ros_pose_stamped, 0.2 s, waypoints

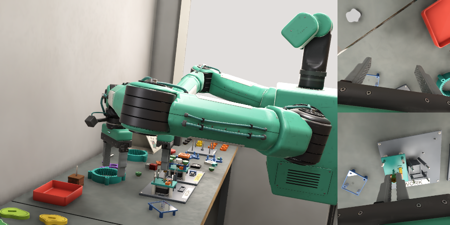R 470 -29 102, 0 1 -100, 0 -100 -1, 10. L 578 163 128, 0 0 -100, 74 -67 0, 90. Base. Camera 156 1282 493, 23 -96 -15, -96 -25 10
right_pose: {position: {x: 0.4705, y: -0.0294, z: 0.1015}, orientation: {x: -1.000, y: 0.000, z: -0.001, w: 0.003}}
right_gripper: {position: 0.0104}
left_pose: {position: {x: 0.5783, y: 0.1630, z: 0.1279}, orientation: {x: 0.915, y: 0.404, z: -0.001, w: 0.002}}
left_gripper: {position: 0.0900}
base: {forward: 0.0000, left: 0.0000, turn_left: 0.000}

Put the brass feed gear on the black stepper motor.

right_pose: {position: {x: 0.4704, y: -0.0290, z: 0.0986}, orientation: {x: -1.000, y: 0.000, z: -0.001, w: 0.003}}
right_gripper: {position: 0.0094}
left_pose: {position: {x: 0.5783, y: 0.1629, z: 0.1280}, orientation: {x: 0.915, y: 0.404, z: 0.000, w: 0.001}}
base: {forward: -0.0001, left: -0.0001, turn_left: 0.001}
